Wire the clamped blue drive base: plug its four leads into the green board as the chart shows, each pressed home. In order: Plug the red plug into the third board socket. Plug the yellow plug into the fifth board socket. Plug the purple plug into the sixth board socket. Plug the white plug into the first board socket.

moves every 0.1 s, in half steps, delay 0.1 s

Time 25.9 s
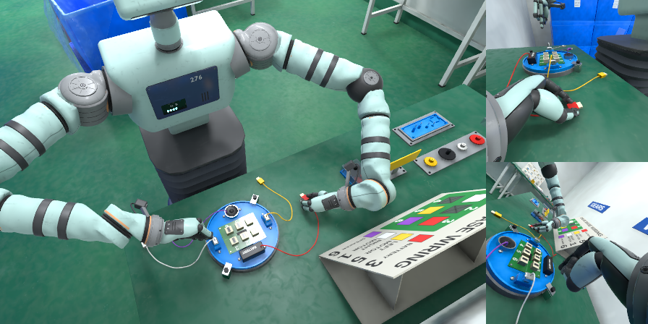C551 R469661324541591503591459507000t518537568i515539604m505536562e362604325 L535689364463572559585500553004t514474604i514451606m506463559e574627414

Lm500500497
hold
R500498504 L499494502
R502500505 L499488502i502517493m500500498
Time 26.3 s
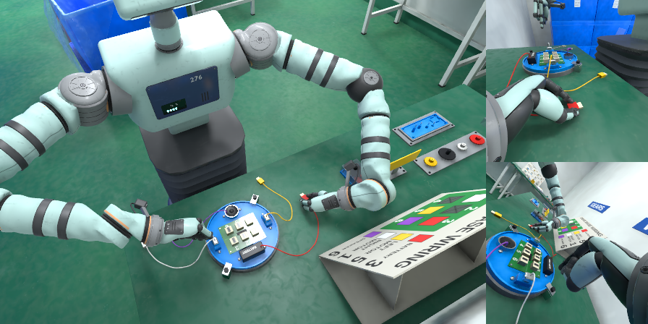C551 R469661324541591503591459507000t518537568i515539604m505536562e362604325 L535689364463572559585500553004t514474604i515451606m506463556e575627414

R506500507 L496476500496502500500t501486496i501514494m500500498
R507502510 L490462498490506502500t502491497i499510496m500500498
R508502510 L482454492482514505500t503492498i498508497m500499498
R508504510e525484489 L471452487469524510500t503492498m500499499
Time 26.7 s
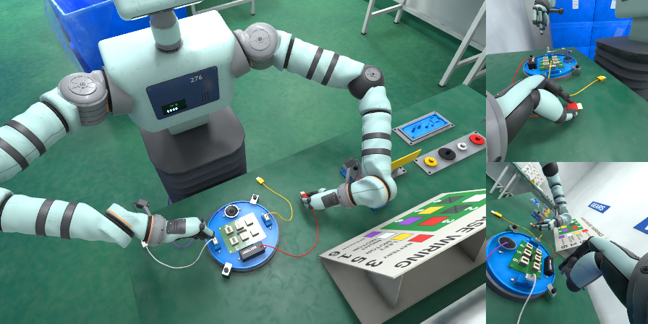C551 R470662325541591503591459507000t518537568i515539604m505536562e365602324 L534683364465575556587504550005t512474604i513451606m506463554e576624415

R507504510e526478487 L463452481461532513500
R506500507e522478490 L455454477454536514500i501508498
R502498505e517486492 L454458477451538515500
L455458477451540515500t501490498i501510497
